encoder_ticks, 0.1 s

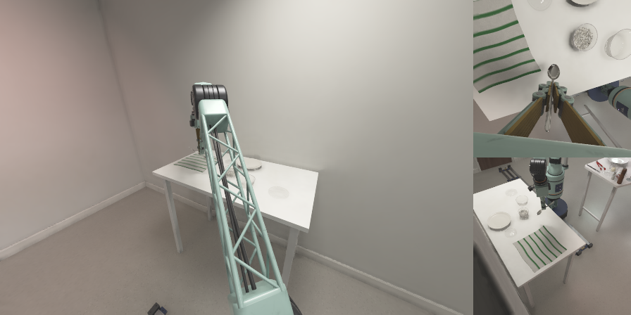R joints 43 48 48 2 92 -108, 728 -633 1093, -7 12 -99, -90 41 12, 6. Torso joints 8. Base. Camera 25 130 1474, 45 -80 -39, -87 -49 0
2537,2599,2592,2073,3091,815,6,8,0,0,2048

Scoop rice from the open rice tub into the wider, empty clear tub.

2608,2602,2591,2171,3137,742,0,8,0,0,2048
